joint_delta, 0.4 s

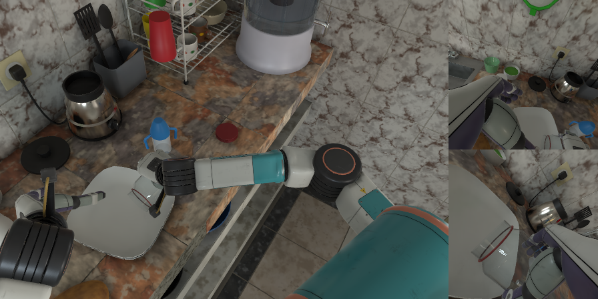R joints 98 -12 -90 73 -129 72 -132, 548 272 79, 24 -15 -96, 76 64 9, 75, tips 16 2 123, 21 95 122, 4 89 123, -12 91 119, -28 88 105. L joints 72 111 -30 127 92 -75 114, 393 422 311, 62 -45 -64, -38 -89 26, 93, tips 15 10 122, 21 -103 119, 4 -105 123, -13 -106 119, -28 -101 98. Torso joints 344. Camera 3 248 886, 60 -16 -79, -22 -97 4

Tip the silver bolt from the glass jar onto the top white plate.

R511470491473506527467485t501552484i500480502m500485498r500493500l501498501 L499499501500500499500500
